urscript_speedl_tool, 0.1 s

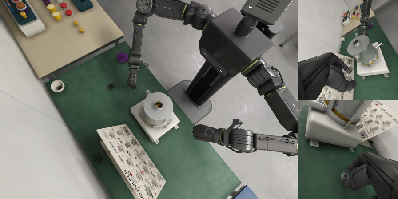R -22 1048 500, 0 100 0, -15 0 -99, 7, tips 12 26 105, 13 54 106, 6 37 61, -8 34 54, -18 33 49. L 276 742 131, 0 100 0, 92 0 -40, 12, tips 13 -22 105, 13 -57 105, 5 -37 62, -9 -34 55, -18 -32 50. Base. Camera 1844, 7 93 36, 100 -7 0

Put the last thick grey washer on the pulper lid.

speedl(in_tool([0.004, 0.004, -0.241, 0.00, 0.00, 0.00]), a=5) # right
rq_move(255) # right
set_thumb([0.001, 0.018, -0.003]) # right
set_index([0.000, 0.000, 0.000]) # right
set_middle([0.000, 0.001, -0.010]) # right
set_ring([0.000, 0.000, 0.000]) # right
set_little([-0.003, 0.000, -0.016]) # right
speedl(in_tool([0.000, 0.000, 0.000, 0.00, 0.00, 0.00]), a=5) # left
rq_move(220) # left
set_thumb([0.000, 0.000, 0.000]) # left
set_index([0.000, 0.000, 0.000]) # left
set_middle([0.000, 0.000, 0.000]) # left
set_ring([0.000, 0.000, 0.000]) # left
set_little([0.000, 0.000, 0.000]) # left
set_base([0.000, 0.000, 0.00])
